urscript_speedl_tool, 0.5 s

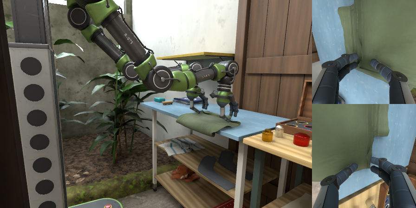R 364 224 898, 41 86 29, 70 -50 50, 28, tips 0 -23 146, 12 23 147, -12 22 147. L 264 223 1078, 46 87 20, -79 50 -35, 28, tips 0 24 146, 12 -22 147, -12 -22 147. Base. Camera 1073, 0 18 98, 100 0 0

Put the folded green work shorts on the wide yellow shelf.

speedl(in_tool([-0.005, 0.037, 0.005, -0.01, 0.00, 0.00]), a=5) # right
rq_move(199) # right
set_thumb([0.000, 0.000, 0.000]) # right
set_index([0.000, 0.000, 0.000]) # right
set_middle([0.000, 0.000, 0.000]) # right
speedl(in_tool([-0.004, -0.039, 0.001, 0.03, -0.01, 0.00]), a=5) # left
rq_move(198) # left
set_thumb([0.000, 0.000, 0.000]) # left
set_index([0.000, 0.000, 0.000]) # left
set_middle([0.000, 0.000, 0.000]) # left
set_base([0.000, 0.000, 0.000])
